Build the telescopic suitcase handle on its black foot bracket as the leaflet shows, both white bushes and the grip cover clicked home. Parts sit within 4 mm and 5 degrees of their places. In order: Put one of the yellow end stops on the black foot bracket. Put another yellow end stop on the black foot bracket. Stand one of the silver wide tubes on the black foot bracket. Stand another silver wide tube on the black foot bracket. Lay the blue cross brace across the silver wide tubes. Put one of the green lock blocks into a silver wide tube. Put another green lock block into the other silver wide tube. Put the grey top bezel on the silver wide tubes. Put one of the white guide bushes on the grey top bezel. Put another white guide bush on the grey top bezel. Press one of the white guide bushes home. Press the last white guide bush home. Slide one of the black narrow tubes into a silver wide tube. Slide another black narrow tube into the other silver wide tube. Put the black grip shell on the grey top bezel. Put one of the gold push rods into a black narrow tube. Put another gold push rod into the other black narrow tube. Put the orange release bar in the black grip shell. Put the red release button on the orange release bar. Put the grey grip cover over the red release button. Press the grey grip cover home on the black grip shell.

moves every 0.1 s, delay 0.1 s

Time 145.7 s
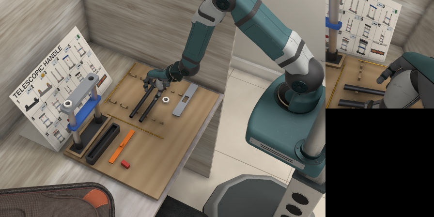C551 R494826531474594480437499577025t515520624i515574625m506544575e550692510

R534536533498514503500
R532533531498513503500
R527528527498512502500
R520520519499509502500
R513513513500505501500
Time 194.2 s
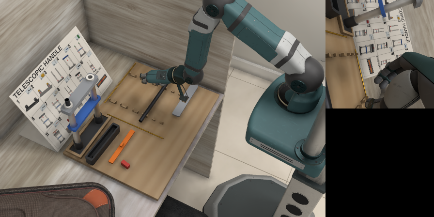C551 R492829549479583551403474503032t515523624i521570625m504570625e545704517

R517515523486513494500
R517515524486513494500
R517515524487513494500
R516515523487513495500
R514513521488513496500
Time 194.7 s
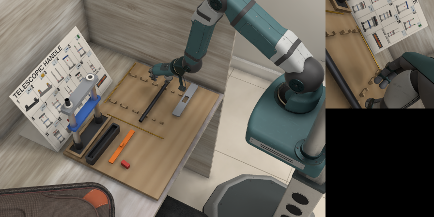C551 R503839561500596529406490533032t515523624i521570625m504570625e549705525

R513511518490511496500
R510508513493508497500
R507505508496505498500
R503502504498502499500
R501501502
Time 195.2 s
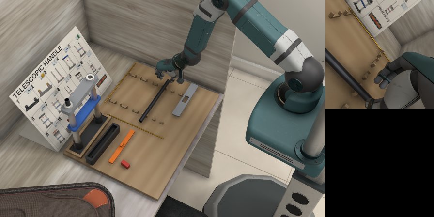C551 R508843567508598515412500547032t515523624i521570625m504570625e552707530

hold
hold
R500504501
R500509501
R500514502
R501515503
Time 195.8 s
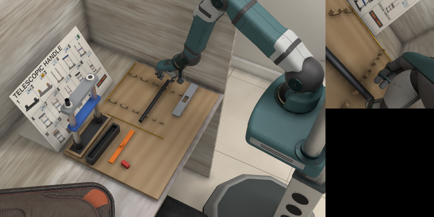C551 R508845567508598515412500547032t515523624i521570625m504570625e551709531

R501514503
R501512502
R500509501500500501500
R501506500
R501503500500500500500
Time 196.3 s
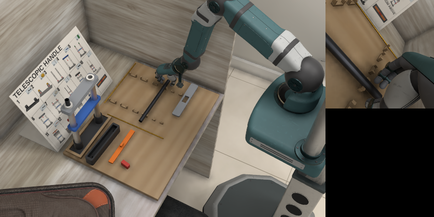C551 R508852569508598515412500548032t515523624i521570625m504570625e550715533

R500500501
hold
Rt500504500i500496500m500495500
hold
Rt500504500
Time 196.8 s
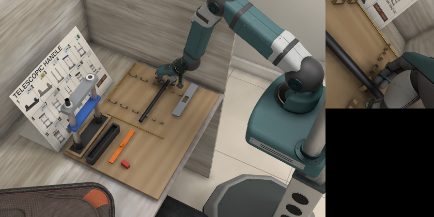C551 R508853569509598516412500548031t515524624i521570625m504569625e550716533

Rt500503500i500496500m500495500
Rt500503500i500496500
Rt500503500m500495500
Rt500503500i500496500m500495500
Rt500503500i500496500m500495500
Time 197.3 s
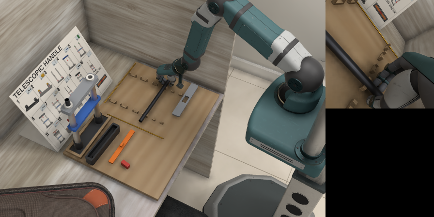C551 R508853569508598516412500548018t515529624i521563625m504562625e550716533

Rt500503500i500496500m500501500
Rt500498500i500496500
Rt499500500i500501500m500498499
Rt500506499i500497499m500495499
Rt501512497i500493497m500493498
Rt502515495i499490496m500493497
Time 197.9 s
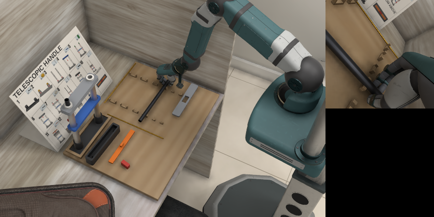C551 R508852569508598516412500548014t515531624i521560625m504560625e550716533

Ri499491497
Ri499491497m500493497
Rt501514496
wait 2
R501499500
R501498500
R501494500
R501489500
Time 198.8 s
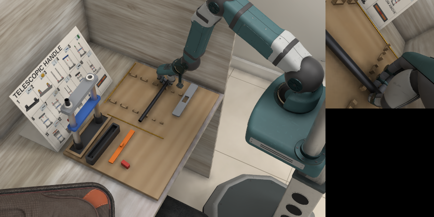C551 R508852569508598516412500548011t515533624i521559625m504559625e550716533

R501484500
R500481500
R499479501501500500500
R499480500502499501500
R498484500505498503500
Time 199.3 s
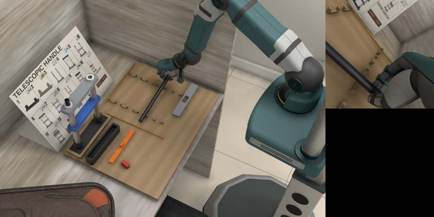C551 R508843569508598516412499547011t515533624i521559625m504558625e552709531

R496488500508496504500
R494492501511494506500
R492494500514494508500
R493494498515493509500
R494494497516493509500
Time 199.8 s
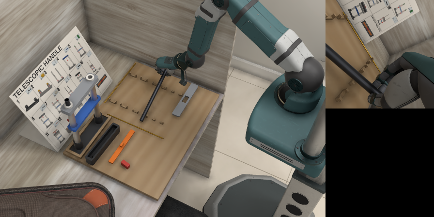C551 R505838570496594534409483538011t515533624i520558625m504558625e552707530

R495493495517493509500
R497492493517494509500
R497490492517494509500
R497489492517495509500
R496487490517494508500
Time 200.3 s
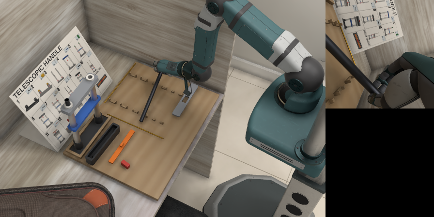C551 R502833567477578558410460518011t515533624i520558625m504558625e548712529

R495484488518494506500
R494480486518493504500
R493478485518493502500
R492476483519493501500
R491475482519493500500
